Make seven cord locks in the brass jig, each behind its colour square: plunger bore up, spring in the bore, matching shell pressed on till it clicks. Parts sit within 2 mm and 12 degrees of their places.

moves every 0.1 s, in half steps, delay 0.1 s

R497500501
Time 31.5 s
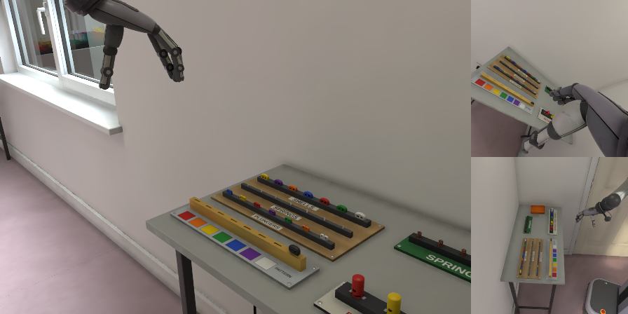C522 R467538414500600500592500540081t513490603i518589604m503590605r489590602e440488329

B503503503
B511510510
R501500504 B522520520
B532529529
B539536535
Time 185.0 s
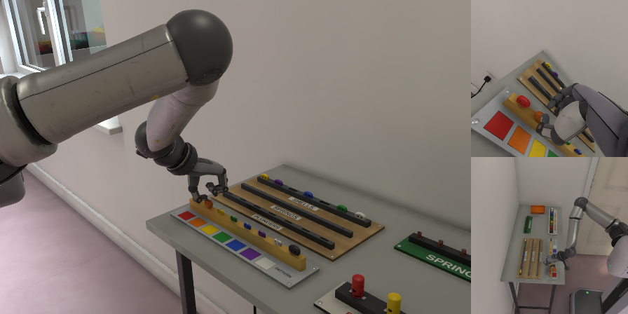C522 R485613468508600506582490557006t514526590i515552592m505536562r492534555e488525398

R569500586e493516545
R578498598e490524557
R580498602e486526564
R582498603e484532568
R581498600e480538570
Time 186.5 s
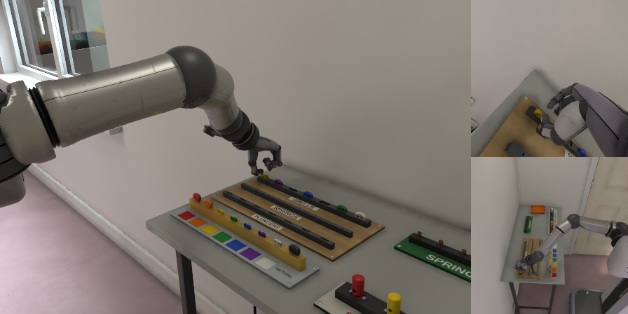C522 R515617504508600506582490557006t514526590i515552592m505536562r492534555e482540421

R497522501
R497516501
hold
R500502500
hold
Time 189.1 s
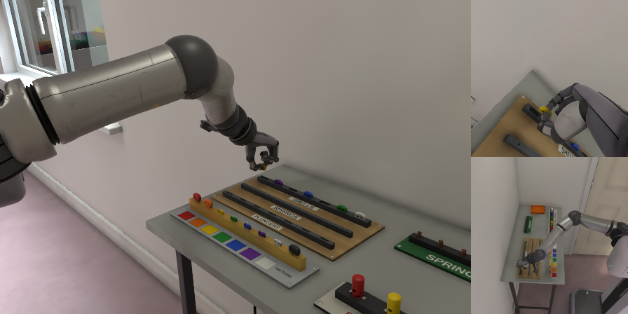C522 R512612499508599506582490557000t515529591i516546592m506536557r492535550e484532415

R446496405e523466425
R444498401
R445498400
R444498401
R444500401
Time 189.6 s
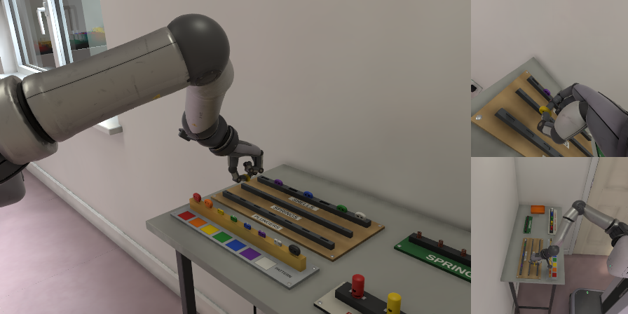C522 R501611478508599507582490557000t515529591i516546592m506536557r492535550e488526399

R444500404e508492427
R450502417e507498436
R460506432e505504451
R473510457e505506470
R485512474
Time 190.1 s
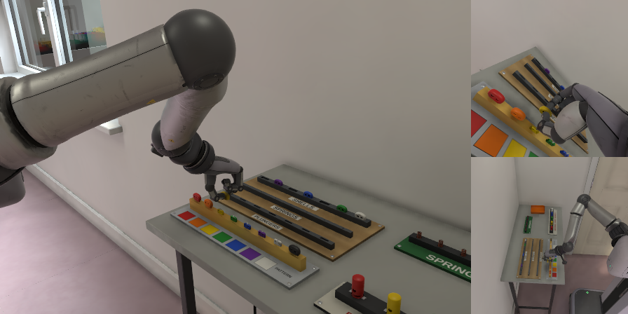C522 R491612460508599507582490557000t515529591i516546592m506536557r492535550e490525386

R492510490
hold
hold
R497498501
hold
hold
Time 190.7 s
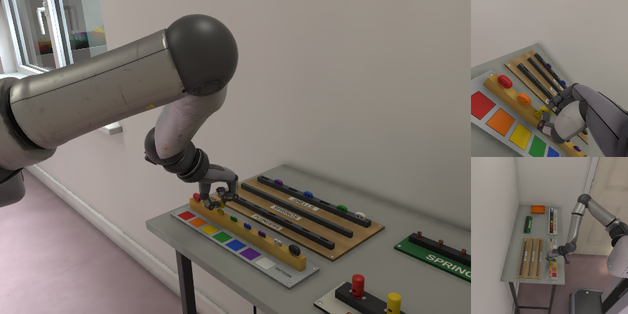C522 R490613457508600506582490557000t515529591i516546592m506536557r492535550e490526386

R499504502
R499508502
R499512502
R499510502
hold
hold
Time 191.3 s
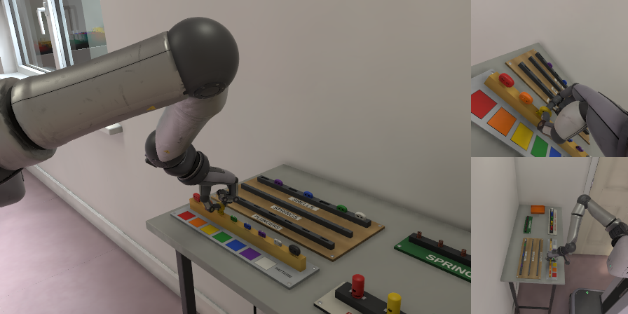C522 R490615458508600506582490557000t515529591i516546592m506536557r492535550e491527387

hold
hold
hold
R500504500
R500506500t500503499
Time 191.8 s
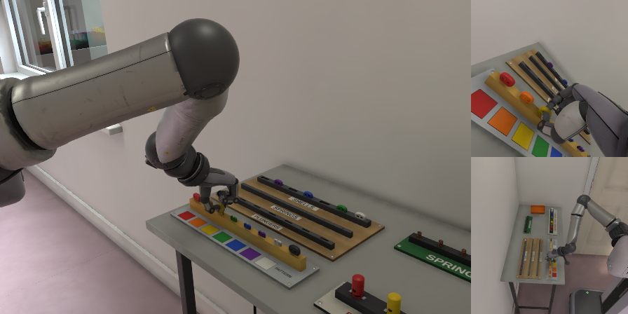C522 R490615458508600506582490557000t515529591i516546592m506536557r492535550e491527387

Rt500501500i500499500
R497502501t500499500i500501500
Rt500498500i500502500
Rt500496500i499504500
Rt500496500i499504500
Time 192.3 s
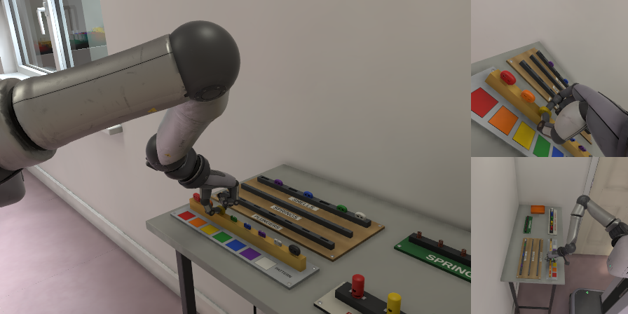C522 R490616458508600506582490557002t514528591i515547592m506536557r492535550e491528387

Rt500498500i499505500m500500501r500500501
Rt500500499i500503499m500500502r500499503
Rm500500504r500499504
Rt500501500m500500504
Rr500500502
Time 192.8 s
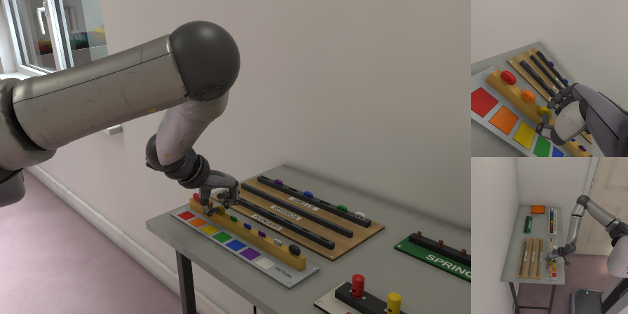C522 R490616458508600506582490557006t514526590i515552592m506536560r492534554e491528387

hold
hold
R499492502r500500501
R499486502m500500501
R502480501
R509480501
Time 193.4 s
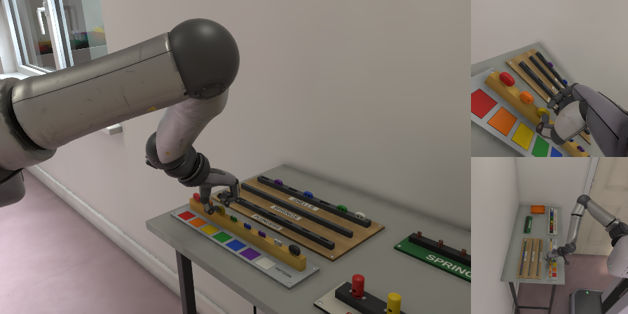C522 R490615458508599506582490557006t514526591i515552592m506536562r492534556e490527386

R529484502
R554490503
R587496505
R610498505e501504484
R626498506e502508489
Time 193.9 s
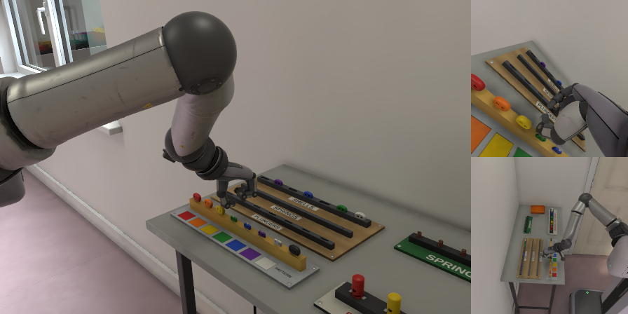C522 R507613458507600506582490557006t514526591i515552592m506536563r492534556e490525383

R631498506e502508501
R632498507e502506515
R632498507e503508530
R631498506e502510542
R626500506e502516553
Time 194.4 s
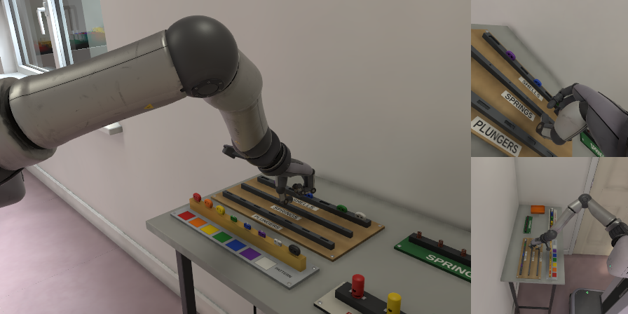C522 R535613460507600506582491557006t514526591i515552592m506536563r492534556e490527387

R611502508e500518557
R590508507e502526550
R558514505
R532518501
R513514501
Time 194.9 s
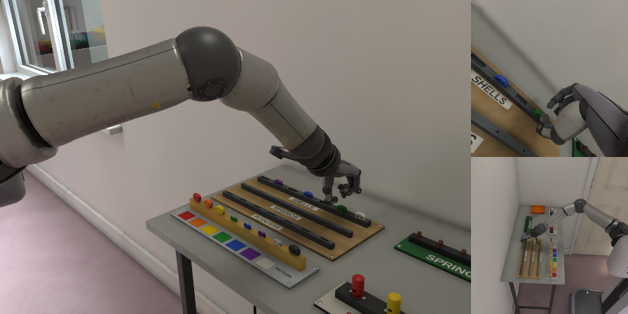C522 R551616461507600506582490557006t514526591i515552592m506536563r492534556e491531396

hold
hold
hold
hold
R498510499
R498520499
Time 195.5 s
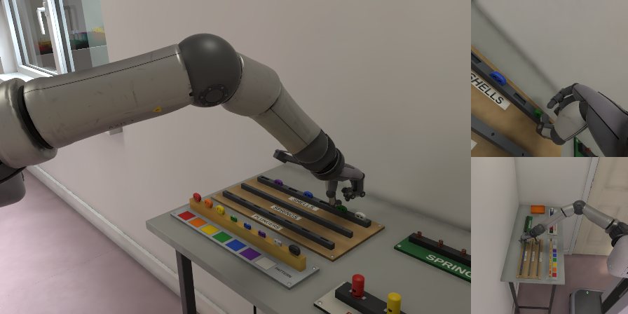C522 R552617461508599506582490557006t514526591i515552592m506536563r492534556e491533397

R497522501
R497516501
hold
hold
hold
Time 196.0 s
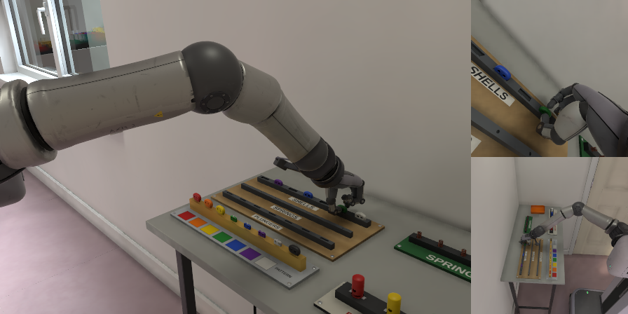C522 R552621461508599506582490557006t514526591i515552592m506536563r492534556e491535398

Rt500504500i500496500
Rt500505500i500495500
hold
Rt500503500i501495500
Rt500498500i500499500
Rt501501498i501498498m500500499r500500499
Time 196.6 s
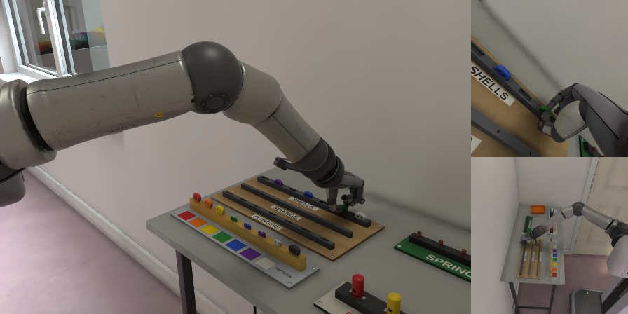C522 R552621461508599506582490557000t514529591i515548592m506536563r492534556e491535398

Ri500498498m500500497r500500497
Rt500504498i500497499
Rt500503499m500500497
Rm500500497r500500498
Rr500500498
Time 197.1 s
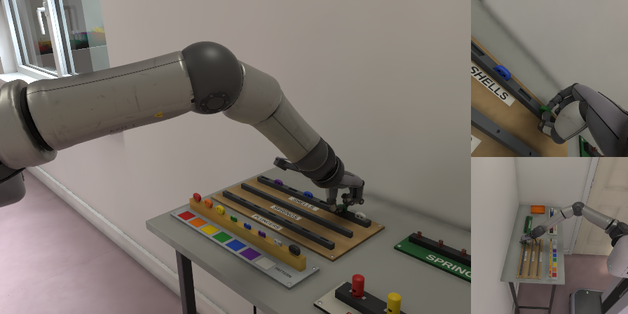C522 R552621461508599506582490557000t515530590i515547592m506536558r492534552e491535398

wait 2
R497492501
R497484501
R494466499
R487450499
R470448495
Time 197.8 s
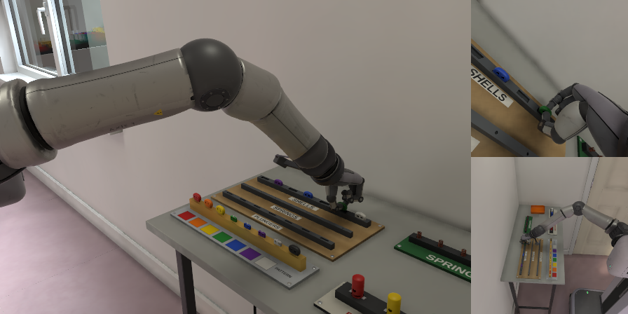C522 R551617461508599506582490557000t515530590i515547592m506536557r492534551e491532396

R447458491
R420478485
R397490480
R383496479e498488431
R379496479e498494435
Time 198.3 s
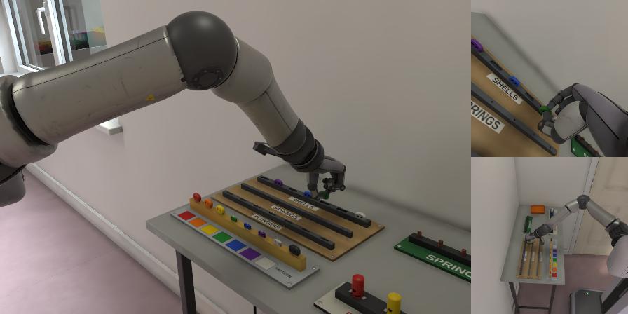C522 R537611458508600506582490557000t515530590i515547592m506536557r492534551e490524385

R379496479e496496446
R379498479e496496457
R379498479e497498467
R381500480e498500477
R396502482e500502486
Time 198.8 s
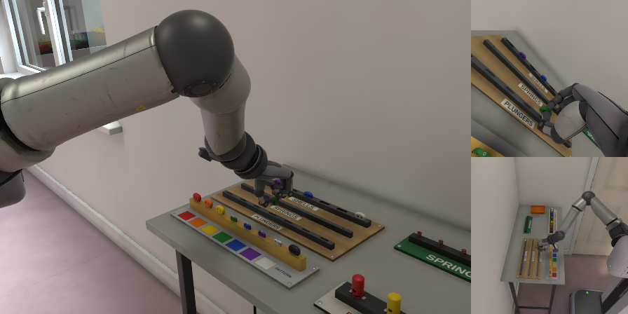C522 R511611453508599506582490556000t515530590i515547592m506536557r492534551e489524376

R417506486
R445510489
R468512494
R485508498
R493504500
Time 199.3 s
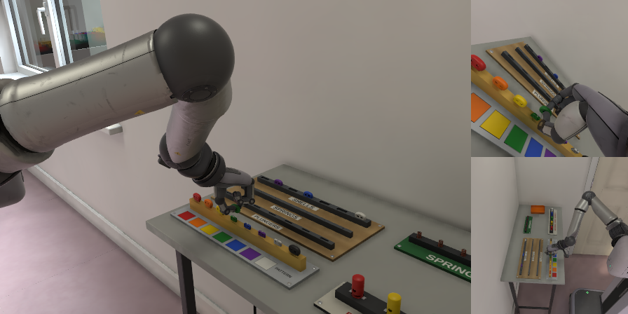C522 R497613450508599506582490557000t515530590i515547592m506536557r492534551e490525376

hold
hold
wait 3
R499504502
R499508502
R499512502
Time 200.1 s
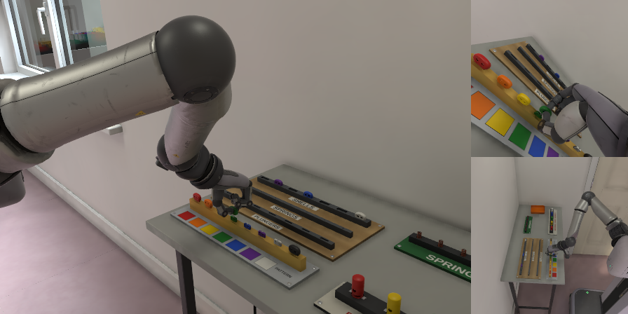C522 R497614450508600506582490557000t515530590i515547592m506536557r492534551e490526376

R499510502
hold
R497502501
hold
hold
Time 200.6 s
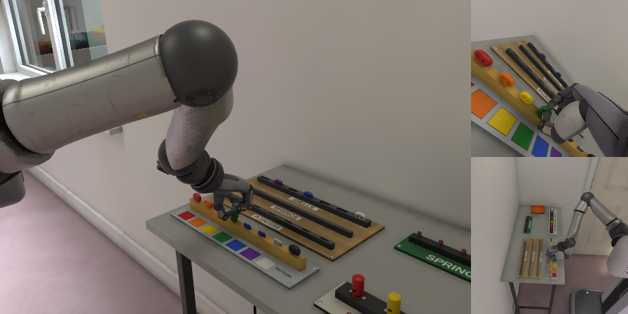C522 R497615450508600506582490557000t515530590i515547592m506536557r492534551e490527377

hold
hold
hold
R499502502
R499506502t500502500m500500499r500501499
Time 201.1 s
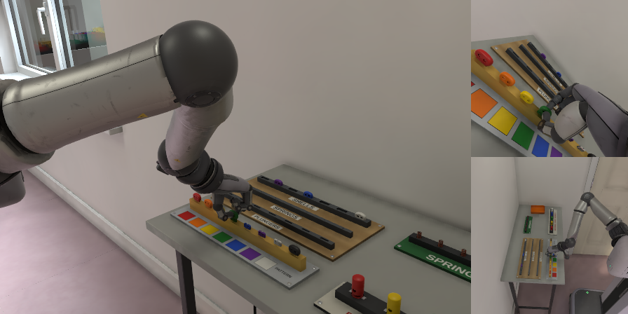C522 R497615450508600506582490557000t515530590i515547592m506536557r492534551e490527377

Rt500501500i500499500m500500499r500501500
Rt500499500i500501500m500500501r500499500
Rt500498500i500502500m500500501r500499501
Rt500496500i499504500
hold
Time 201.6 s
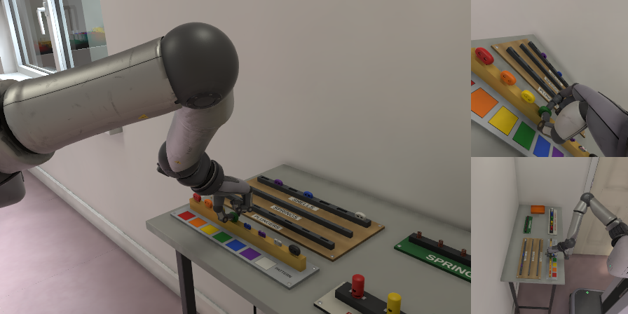C522 R497616450508600506582490557001t514528591i515548592m506536558r492534551e490527377

Rt500499500i499504500m500500501r500500501
Rm500500503r500500502
Rm500500504r500500503
Rr500500503
hold
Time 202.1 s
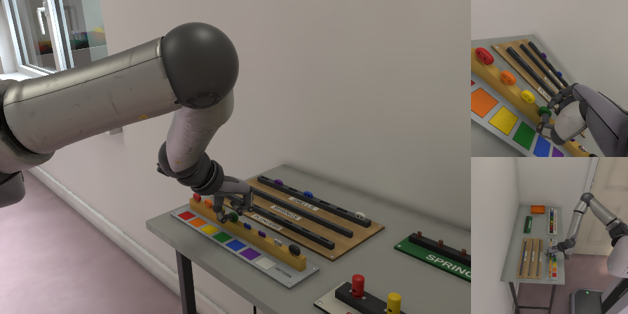C522 R497616450508600506582490557005t514527591i515553592m506536562r492534555e490527377

hold
R497494501
R497486501m499500501
R501480503
R507478507
R524484518
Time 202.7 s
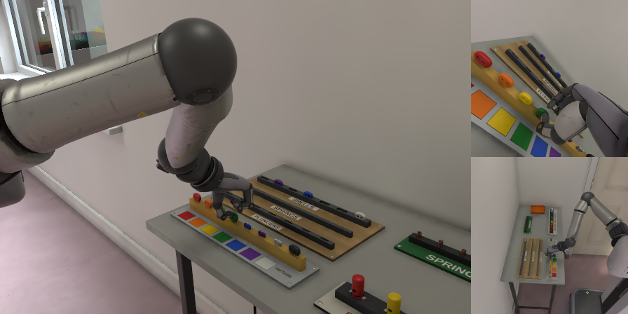C522 R497613451508600506582490557005t514527591i515553592m505536562r492534555e490525377

R544492532
R570498551e503500537
R590500563e503504552
R601498572e502508560
R604496574e501510571
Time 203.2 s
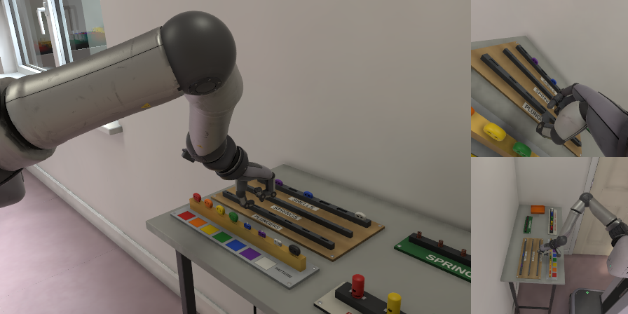C522 R512613461507600506582491557005t514527591i515553592m505536562r492534555e490525385

R606496576e497514576
R604498572e495520580
R590504563e494528574
R572510552e494532562
R545516533e499534544
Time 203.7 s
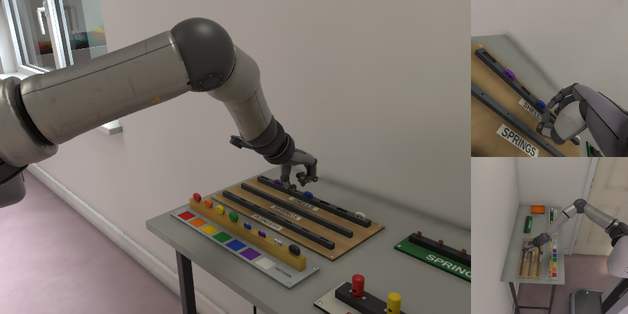C522 R533614476507600506582491557005t514527591i515553592m505536562r492534555e489530401

R525520520
R509516508
hold
hold
hold
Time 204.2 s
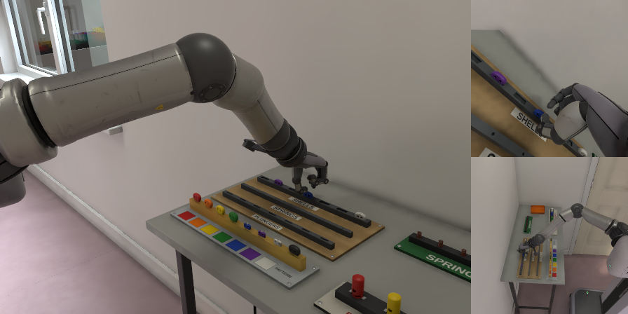C522 R537617478508600506582490557005t514527591i515553592m505536562r492534555e489533405

R497508501
R497518501
R499522502
R500516500
hold
R497502501
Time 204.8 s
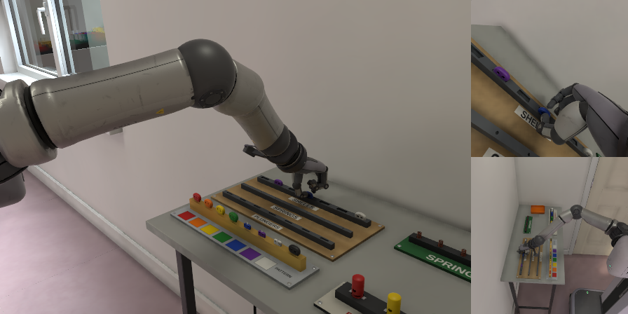C522 R537620478508600506582490557005t514527591i515553592m505536562r492534555e489536406

hold
Rt500504500i500495500
Ri501495500
Rt500504500i501494500
Rt500501500i501494499
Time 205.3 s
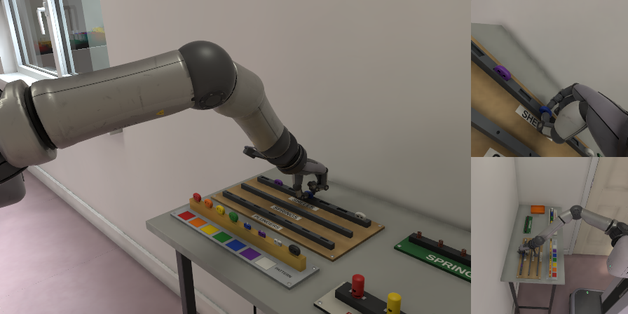C522 R537621478508600506582490557001t514529591i515549592m505536562r492534555e489536406

Rt500498500i500496500
Rt500501498i500498498m500500499
Rt501502498m500500498r500500498
Rt501505498i501497498m500500497
Rr500500497
